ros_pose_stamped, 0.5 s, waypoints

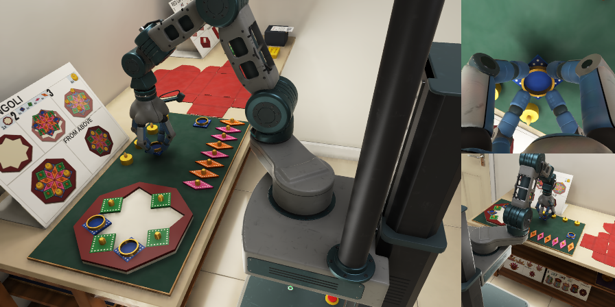R 521 -132 61, 0 0 -100, 6 100 0, 38, tips 0 -29 157, 28 0 157, 0 28 157, -29 0 157. Base. Camera 7 636 665, 27 -76 -59, -95 -31 -4
pose: {position: {x: 0.5211, y: -0.1315, z: 0.0608}, orientation: {x: 0.031, y: 1.000, z: 0.000, w: 0.001}}
gripper: {position: 0.0377}
thumb: {thumb_x: 0.0000, thumb_y: -0.0285, thumb_z: 0.1565}
index: {index_x: 0.0282, index_y: 0.0000, index_z: 0.1574}
middle: {middle_x: 0.0000, middle_y: 0.0282, middle_z: 0.1573}
ring: {ring_x: -0.0286, ring_y: 0.0000, ring_z: 0.1573}
base: {forward: 0.0000, left: 0.0000, turn_left: 0.000}

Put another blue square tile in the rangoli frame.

pose: {position: {x: 0.4937, y: 0.0047, z: 0.0657}, orientation: {x: 0.129, y: 0.992, z: -0.001, w: 0.000}}
gripper: {position: 0.0228}
thumb: {thumb_x: 0.0000, thumb_y: -0.0205, thumb_z: 0.1535}
index: {index_x: 0.0140, index_y: 0.0000, index_z: 0.1511}
middle: {middle_x: 0.0000, middle_y: 0.0141, middle_z: 0.1510}
ring: {ring_x: -0.0145, ring_y: 0.0000, ring_z: 0.1516}
base: {forward: 0.0002, left: 0.0000, turn_left: 0.000}
